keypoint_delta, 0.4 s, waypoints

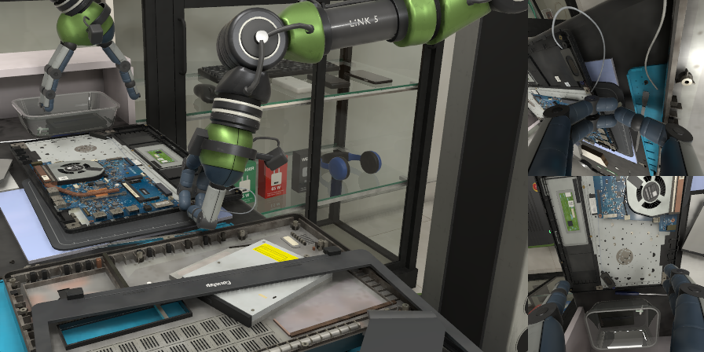R -281 279 1056, 0 100 0, -86 0 -51, 126, tips 0 -75 146, 12 74 147, -12 74 147. L -86 358 771, -39 88 28, 18 37 -91, 0, tips 0 7 129, 12 -7 131, -12 -5 130. Camera 378, 1 37 93, 100 -3 0

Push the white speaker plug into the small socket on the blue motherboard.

R500500500 L488486509508503501511505502t500500499i500503499m500500500
